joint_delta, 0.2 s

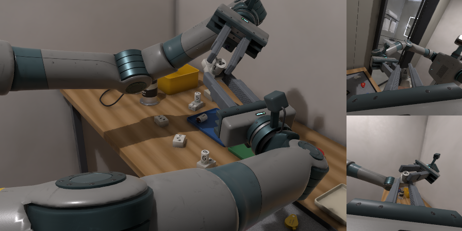R joints 95 -3 -116 52 -142 -70 66, 618 272 1104, -44 88 16, 90 44 3, 29. L joints 66 39 -24 67 -44 105 -28, 625 263 1143, -27 -95 -15, -85 16 49, 29. Torso joints 614. Camera 584 -402 1392, -7 87 -49, 100 8 1

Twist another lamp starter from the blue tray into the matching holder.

R503504498511501511498471 L519494496474498512499500
